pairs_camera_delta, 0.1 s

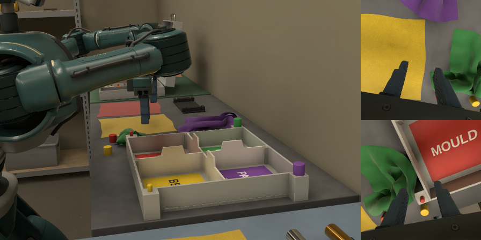R -96 -7 1196, 3 97 25, 2 25 -97, 43. L -87 -74 1410, 2 97 25, 2 25 -97, 42. Base. Camera 401, -4 -97 -25

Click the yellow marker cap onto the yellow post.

R: position x=-2 y=-1 z=+0 rotation rx=+0.0 ry=+0.0 rz=-0.2 | L: position x=-2 y=-1 z=+0 rotation rx=+0.0 ry=+0.0 rz=-0.2 | base forward=-30 left=+9 turn_left=+0.0
